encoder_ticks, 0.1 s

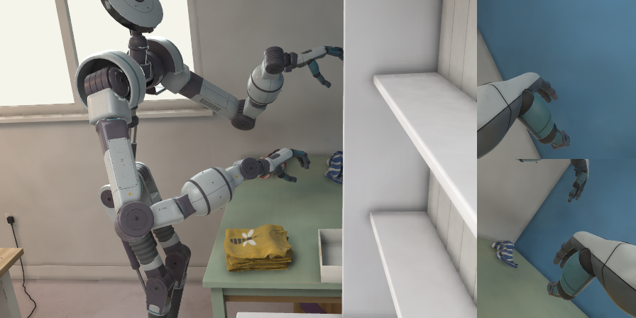R joints 29 32 -45 114 12 -21 23, 630 60 958, 52 48 -71, 52 48 71, 46, tips 21 25 153, 30 91 154, 6 91 154. L joints 53 31 -27 122 -14 -87 47, 761 262 1304, 68 27 -68, -62 -28 -73, 90, tips 22 -2 154, 30 -111 155, 6 -115 154. Torso joints 550. Base. Camera 907 -1690 1685, -26 90 -35, 96 26 -7
2383,2412,1538,3341,2190,1807,2312,46,21,25,153,30,91,154,6,91,154,2655,2406,1742,3436,1883,1061,2580,90,22,-2,154,30,-111,155,6,-115,154,550,0,0,2048

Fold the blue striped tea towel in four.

2383,2411,1539,3342,2189,1807,2312,46,22,24,153,30,91,154,6,91,154,2622,2399,1744,3418,1876,1036,2599,77,21,-7,154,30,-101,155,6,-105,154,550,0,0,2048
